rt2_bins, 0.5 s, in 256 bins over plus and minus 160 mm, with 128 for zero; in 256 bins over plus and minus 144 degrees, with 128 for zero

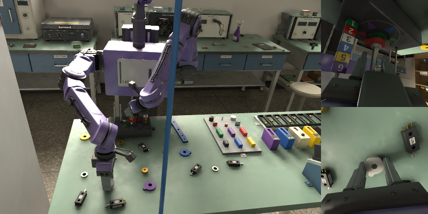R 644 -70 22, 0 0 -100, 100 0 0, 43. L 300 -16 105, -56 -43 -71, 61 -79 -1, 36. Base. Camera 1261 72 698, -86 4 -51, 1 100 5

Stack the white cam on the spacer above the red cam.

0 86 136 177 128 128 129 166 141 145 173 128 127 128 158 128 128 128
